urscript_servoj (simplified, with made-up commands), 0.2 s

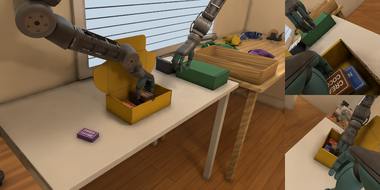R joints -45 80 -37 118 -31 7 37, 75 -278 868, 2 6 -100, 18 98 7, 29, tips 15 25 124, 21 69 125, 4 69 125, -13 69 122. L joints 32 24 -113 98 5 -31 18, 128 -51 795, 9 0 -100, 10 100 1, 45, tips 15 -16 124, 21 -76 125, 4 -77 125, -13 -77 122. Torso joints 636. Base. Camera -450 680 1271, 56 -69 -46, -77 -64 4
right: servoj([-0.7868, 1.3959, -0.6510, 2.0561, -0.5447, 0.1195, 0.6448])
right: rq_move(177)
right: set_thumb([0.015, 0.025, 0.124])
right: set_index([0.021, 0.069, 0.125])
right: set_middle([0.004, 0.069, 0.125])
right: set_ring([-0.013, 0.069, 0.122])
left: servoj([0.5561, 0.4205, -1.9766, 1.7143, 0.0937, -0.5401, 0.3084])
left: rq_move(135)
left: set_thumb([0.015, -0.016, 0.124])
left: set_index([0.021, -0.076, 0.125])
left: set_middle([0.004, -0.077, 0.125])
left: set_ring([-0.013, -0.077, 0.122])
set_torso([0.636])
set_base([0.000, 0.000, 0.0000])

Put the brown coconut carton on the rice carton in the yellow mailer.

right: servoj([-0.7861, 1.3956, -0.6510, 2.0554, -0.5447, 0.1209, 0.6451])
right: set_thumb([0.015, 0.024, 0.124])
right: set_ring([-0.012, 0.070, 0.122])
left: servoj([0.5389, 0.4078, -1.9713, 1.6612, 0.0858, -0.5018, 0.3071])
left: rq_move(175)
left: set_thumb([0.015, -0.029, 0.122])
left: set_index([0.020, -0.069, 0.124])
left: set_middle([0.004, -0.073, 0.124])
left: set_ring([-0.013, -0.075, 0.121])
